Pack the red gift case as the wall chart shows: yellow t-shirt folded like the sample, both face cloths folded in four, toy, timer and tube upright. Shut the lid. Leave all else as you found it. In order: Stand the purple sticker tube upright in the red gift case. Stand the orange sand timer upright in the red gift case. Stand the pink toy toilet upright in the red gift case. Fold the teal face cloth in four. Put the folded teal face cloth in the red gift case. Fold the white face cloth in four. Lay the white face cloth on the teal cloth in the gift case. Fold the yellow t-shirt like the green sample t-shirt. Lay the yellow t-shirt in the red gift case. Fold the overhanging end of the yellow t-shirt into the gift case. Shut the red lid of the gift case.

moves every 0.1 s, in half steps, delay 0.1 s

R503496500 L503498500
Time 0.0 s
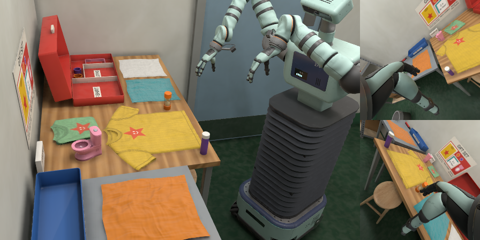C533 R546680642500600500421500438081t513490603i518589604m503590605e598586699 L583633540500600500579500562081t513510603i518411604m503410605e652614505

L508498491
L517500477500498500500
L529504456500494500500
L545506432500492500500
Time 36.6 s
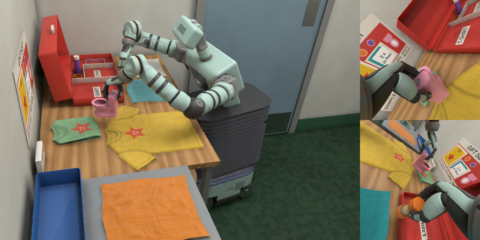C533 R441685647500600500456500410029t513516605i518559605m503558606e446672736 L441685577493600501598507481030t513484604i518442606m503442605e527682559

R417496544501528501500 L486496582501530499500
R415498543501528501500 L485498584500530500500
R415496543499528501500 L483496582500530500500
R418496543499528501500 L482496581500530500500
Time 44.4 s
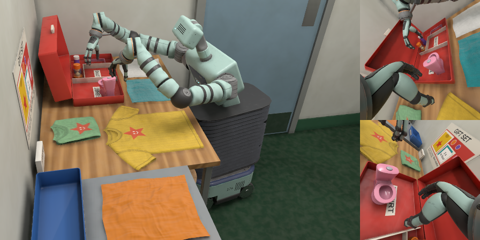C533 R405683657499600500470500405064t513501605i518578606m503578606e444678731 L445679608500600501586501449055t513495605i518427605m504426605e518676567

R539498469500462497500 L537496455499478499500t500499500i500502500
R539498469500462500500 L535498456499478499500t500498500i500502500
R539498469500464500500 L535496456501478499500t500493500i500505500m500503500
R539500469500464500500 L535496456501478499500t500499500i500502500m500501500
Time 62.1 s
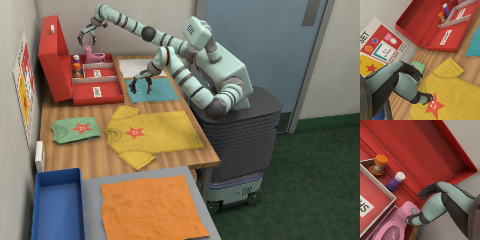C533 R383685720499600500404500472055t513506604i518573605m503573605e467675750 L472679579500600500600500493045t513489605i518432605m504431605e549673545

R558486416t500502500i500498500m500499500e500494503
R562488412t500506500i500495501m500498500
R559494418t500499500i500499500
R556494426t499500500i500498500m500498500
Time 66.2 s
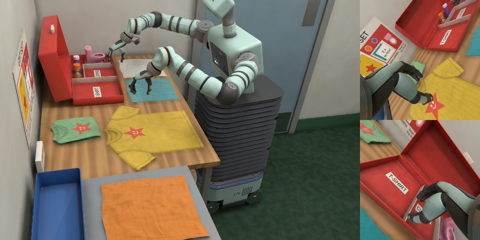C533 R430687671500600500404500472040t513513604i518565606m503566605e476651749 L472679579500600500600500493045t513489605i518432605m504431605e560658549

R501498501e511484494 L501498501e504486513
Re508486494 Le503488511
R501494501e506488494 Le503488508
Re506492494 L503494503e499492507
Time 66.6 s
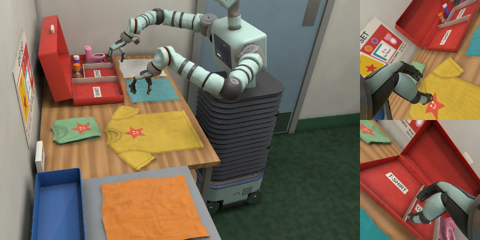C533 R430687671500600500404500472040t513513604i518565606m503566605e479646749 L472679579500600500600500493045t513489605i518432605m504431605e562653552

Le499494507
L503494500
hold
hold
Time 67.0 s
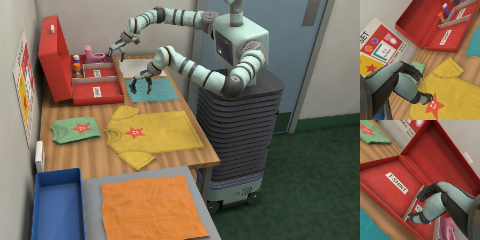C533 R430687671500600500404500472040t513513604i518565606m503566605e480645748 L472679579500600500600500493045t513489605i518432605m504431605e563652552

hold
hold
hold
R514496506 L507498518500498500500
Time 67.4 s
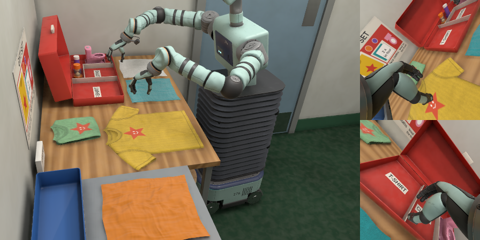C533 R430686671500600500404500472040t513513604i518565606m503566605e480645748 L472679579500600500600500493045t513489605i518432605m504431605e563652552

R530500510 L512502540500496500500
R547506515 L519506566500492500500m500501500
R562510519 L526510590500490500500
R569512524 L529514599500488500500t500495500i500503500m500502500
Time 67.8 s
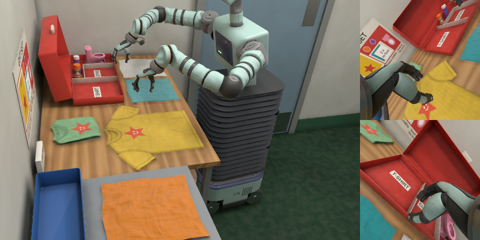C533 R440688674499600500404499472040t513513604i518565606m503566605e482645754 L476681593500600500600500498045t513489605i518432605m504432605e561652553

R569516524 L527520600500488500500t500500499i500501500m499500500
R565518522 L526522593500488500500t500496500i500503500m500502500
R561518518 L525524586500488500500t500501500i500499500m500501500
R557520517 L522524580501488501500i500499500
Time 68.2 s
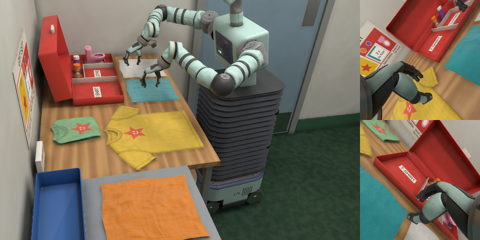C533 R454693679499600500404499472040t513513604i518565606m503566605e484645760 L481687613500600499600500508040t513487605i518434605m504433605e552653558

R552522515 L520526573500486500500i500499500
R548522514 L517528565501486499500
R541522513 L514530556501488499500i500501500
R535522510 L512532548500488500500
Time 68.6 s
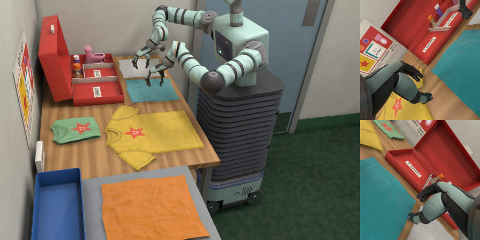C533 R464698682499600500404499472040t513513604i518565606m503566605e486647764 L485694628500600500598500518042t513488605i518433605m504434605e543656566

R531524508 L510532541500488500500t500499500
R527526507 L506532531500488500500m500501500
R523526506 L502534524501488501500
R518528504 L500538517
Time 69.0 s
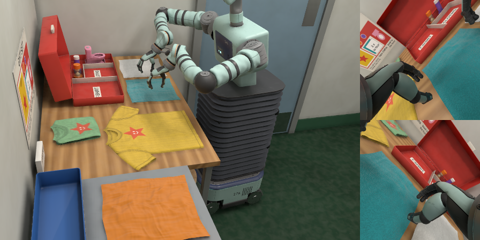C533 R470705684499600500404499472040t513513604i518565606m503566605e487651765 L485702636500600500596500527041t513487605i518434605m504434605e538660573

R518532504 L501540513500498500500
R516532501 L499542510
R511530503 L499542507
R507522501 L501530504
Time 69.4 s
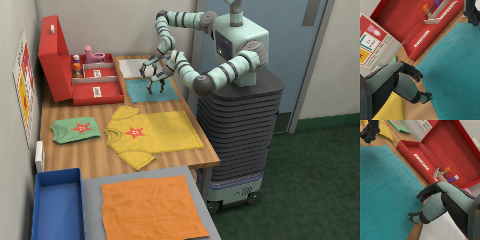C533 R473713685500600500404500472040t513513604i518565606m503566605e487656765 L485712638500600500596500528040t513487605i518434605m504434605e538667576

R504512499 L504516501
L503506500
R503498500
hold
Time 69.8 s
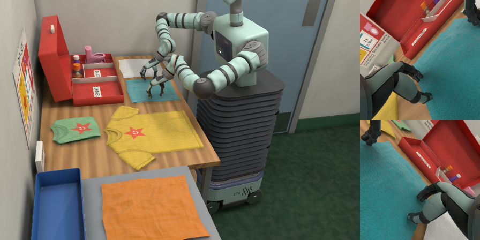C533 R473715685500600500404500472040t513513604i518565606m503566605e488657765 L485715638500600500596500528040t513487605i518434605m504434605e539669577

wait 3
R501496499 L503498497
L504498496
R503496497
hold
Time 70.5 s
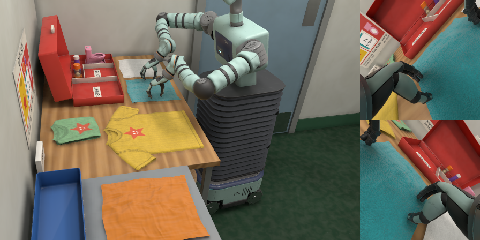C533 R473715684500600500404500472040t513513604i518565606m503566605e487657764 L485715638500600500596500528040t513487605i518434605m504434605e539669576

hold
hold
R503498500
R503500500 L501498499
R503502500 L501502499
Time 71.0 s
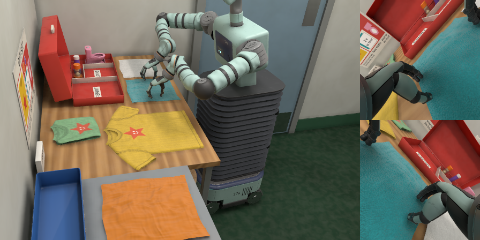C533 R473715684500600500404500472040t513513604i518565606m503566605e487657764 L485715638500600500596500528040t513487605i518434605m504434605e539669576

R503504500 L503506500
R501506499 L503506500
R501506499 L503504500
R503506500 L503504500
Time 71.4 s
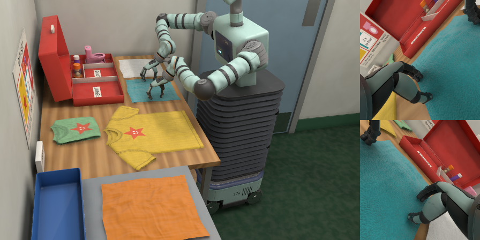C533 R473717684500600500404500472040t513513604i518565606m503566605e488659764 L485717638500600500596500528040t513487605i518434605m504434605e540670576

R503506500 L501504499
R503504500 L501504499
hold
R501498499
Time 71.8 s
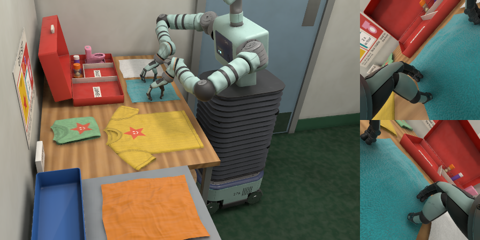C533 R473718684500600500404500472040t513513604i518565606m503566605e488660764 L485718638500600500596500528040t513487605i518434605m504434605e540671576

hold
R503498500
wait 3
L501498501
hold
R501498499 L503500500
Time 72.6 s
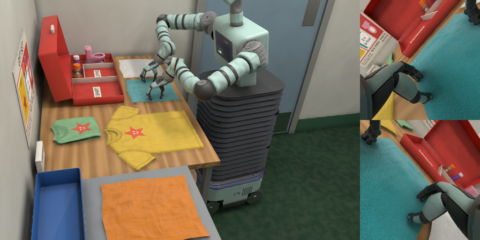C533 R473719684500600500404500472040t513513604i518565606m503566605e488660764 L485718638500600500596500528040t513487605i518434605m504434605e540671577

R501500499
R503500500 L503502500
hold
hold
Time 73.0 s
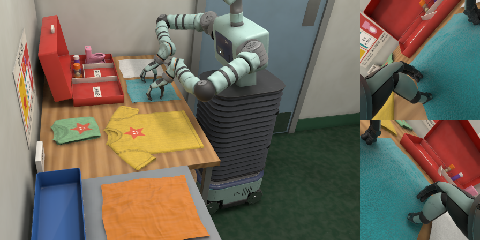C533 R473719684499600500404500472040t513513604i518565605m503566605e488660764 L485719638500600500596500528040t513487605i518434605m504434605e540671577

hold
Rt500503500i500498500m500499500 Lt500497500i500502500m500501500
Rt501511499i500492499m500496499 Lt501489498i500507499m500503499
Rt501519497i500488498m500493499 Lt501481496i500512498m500506499
Rt501521495i500486497m500492498 Lt501479495i500513497m500508498
Rt501516495i500489497m500493498 Lt501484496i499511498m500507499
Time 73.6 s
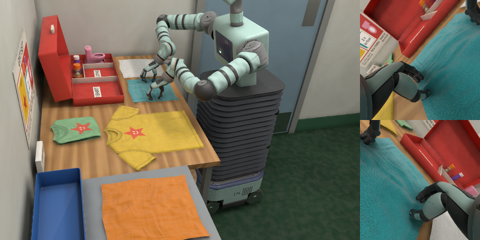C533 R473719684500600500404500472016t514528602i518555604m503560604e488660764 L485719638500600500596500528017t514471602i518444604m504440604e540671577

Rt499490502i500506501m500501501 Lt501492498i500507499m500506500
Rt499489504i500506503 Lt500495499i500506499m500505500
Rt499495502i500502501m500501501 Lt500499500i500503500m500504500
Rt501509498i500493499m500497500 Lt500496499i500504499m500505499
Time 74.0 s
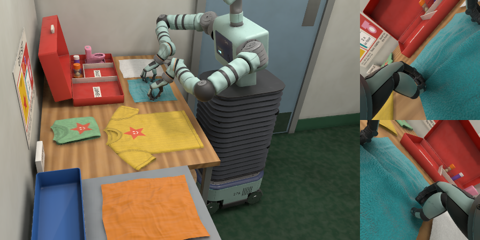C533 R473719684500600500404500472021t513524604i518556605m503559605e488660764 L485719638500600500596500528002t514463600i518452602m504446603e540671577

Rt502518494i499488496m500493498 Lt500498500i500502500m500503500
Rt501516495 Lt500495499i500505499m500504500
Ri500493498m500495499 Lt500494499i500505499m500503500
Lt501493498i499506498m500504500
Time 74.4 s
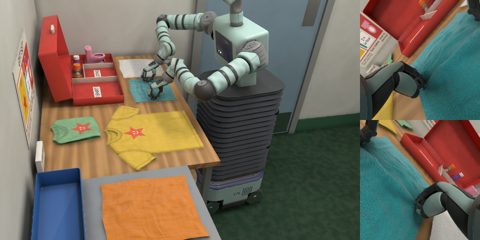C533 R473719684500600500404500472002t514537601i517548603m503553603e488660764 L485719638500600500596500528000t514461600i518453603m504451603e540671577

Rt501508497i500493498m500498500 Li499507498m500504500
Rt501508497i499492498m500498500 Lt501493497
Rt501509497m500497500 L503496500t501493497i500508497m500503499
Ri500491497 Lt501492497i500509497m500503499
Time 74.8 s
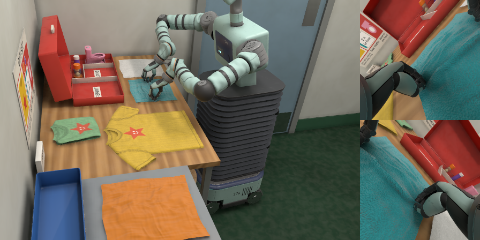C533 R473719684500600500404500472000t514537601i517548604m503550603e488660764 L485719638500600500596500528000t513460600i517454603m504454603e540671577

Rt501511496i500491497m500497500
Ri500490496
Rt501511495m500498499 Lt502491496i499509496
Rt501512495i499489496m500498499 Lm500502499
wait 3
R501494499i500488496m500498500 L501494499
R503490500 L501492499
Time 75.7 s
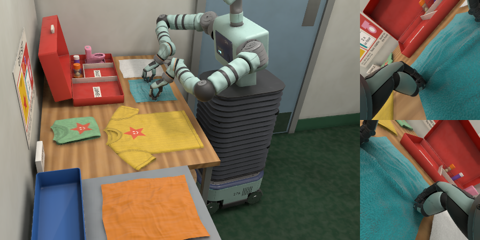C533 R473719684500600500404500472000t514537602i518548605m503548603e488660764 L485719638500600500596500528000t513460601i517454604m504455603e540671576

R503484500 L503486500
R503478500t501513494m500497498 L503478500
R503474500i498489495 L501472499t500508504i501498502m500498503
R500468500m500497499 L503468500t500505504i501501502m500500503
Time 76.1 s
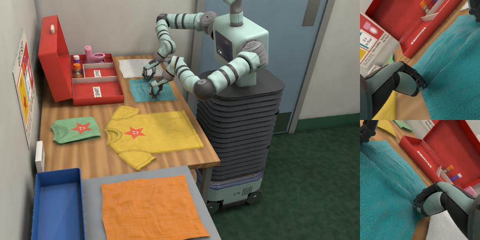C533 R473715684500600500404500472000t513537602i519547605m503547603e488658764 L485715638500600500596500528000t513461601i517454604m504455603e539669576

R500464500e494472500 L503464500t500503503m500502502
R503460500 L501460499t500499501i500505500m500504500
R503454500 L501454499t501493498i499506498m500503499
R503464500i499488495 L503464500t502485494i499512495m500505497
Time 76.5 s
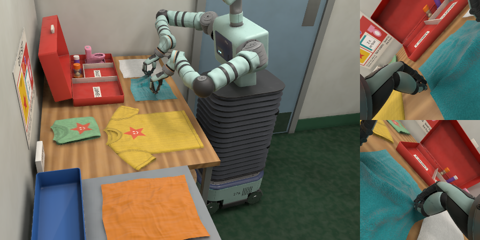C533 R473707685500600500404500472000t513537602i518547605m503547604e487651765 L485707638500600500596500528000t512464605i518456606m504457605e538664575

R504484499 Lt502482492i499513494m500506497
R501494499 L503494500t501491497i500506498m500503499
Lt501498499i499502499m500501500
Lt501499500
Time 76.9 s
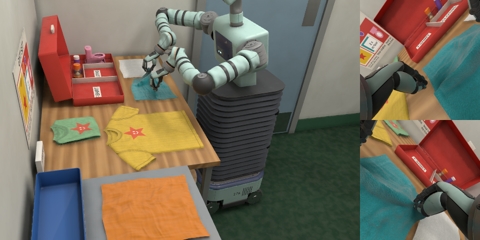C533 R473705684500600500404500472000t513537602i519546605m503547604e487650765 L485705638500600500596500528000t512462604i519457606m503458605e537663575

Li499502499m500501500
hold
Lt500499499i500501500m500499500
L503498503t500501500i500499500m500498500
L501500504500502500500t500509500i500493500m500492500
L501502507t500504500i500497500m500497500
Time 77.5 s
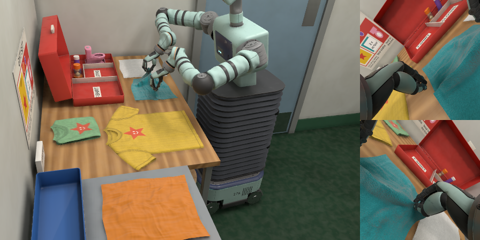C533 R473705684500600500404500472000t513537602i519546605m503547604e487650765 L485705638500600500596500527000t512465604i518455606m503455605e537663576

L501504507500502500500t500508500i500494500m501493500
L501504507500504500500t501502500i499499500m501498500
L501506507t501507500i499494499m500493500
L501508507501502501500t501502500i500498500m500498500
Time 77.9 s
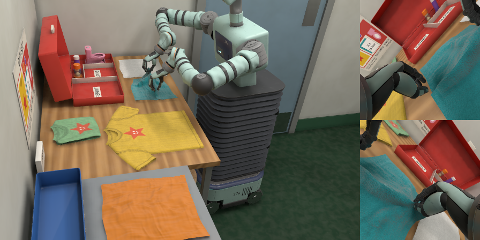C533 R473705684500600500404500472000t513537602i519546605m503547604e487650765 L485707640500600500597500525009t513472604i518450605m504450605e537664577

L501508507501502501500t500507500i500493500m500493500
L503508506500504500500t500502500i500498500m500498500
L501508504t500507500i500493500m500493500
L500508506500502500500t500511500i500489500m500489500
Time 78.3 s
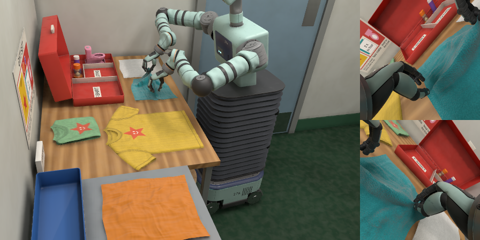C533 R473705684500600500404500472000t513537602i519546605m503547604e487650765 L484709641500600500597500523020t513477604i518445605m504444605e537666578

L500510506500502500500t500516500i500484500m500484500
L501514504500504500500t500517500i500484500m500484500
L501516504i500489500m500489500
L501516504501502501500
